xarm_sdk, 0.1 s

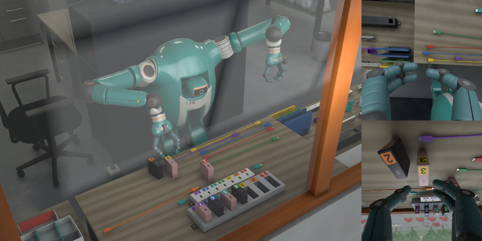R 449 -352 120, 41 0 -91, -1 100 0, 43, tips 0 -30 146, 12 30 146, -12 30 147. L 399 283 246, 15 0 -99, 0 -100 0, 14, tips 0 16 130, 12 -15 131, -12 -15 131. Base. Camera 1709 -1021 1233, -72 42 -55, 53 85 -4
right.set_servo_cartesian([449.3, -351.9, 120.2, -180.0, 24.3, -179.5])
right.set_gripper_position(293)
right.move_thumb(0.0, -30.3, 145.7)
right.move_index(11.5, 30.4, 146.5)
right.move_middle(-11.5, 30.3, 146.7)
left.set_servo_cartesian([399.3, 282.7, 246.1, -179.9, -8.6, 0.0])
left.set_gripper_position(96)
left.move_thumb(0.0, 16.3, 129.7)
left.move_index(11.5, -15.1, 130.6)
left.move_middle(-11.5, -15.1, 130.6)
base.move(0.0, 0.0, 0.0)

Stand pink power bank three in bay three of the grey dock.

right.set_servo_cartesian([449.5, -348.9, 105.2, -180.0, 24.3, -179.5])
right.set_gripper_position(211)
right.move_thumb(0.0, -26.3, 144.7)
right.move_index(11.5, 28.4, 146.5)
right.move_middle(-11.5, 27.3, 146.7)
left.set_servo_cartesian([399.2, 282.7, 246.1, -179.9, -8.6, 0.0])
left.move_thumb(0.0, 16.2, 129.8)
left.move_index(11.5, -14.6, 130.7)
left.move_middle(-11.5, -14.6, 130.7)
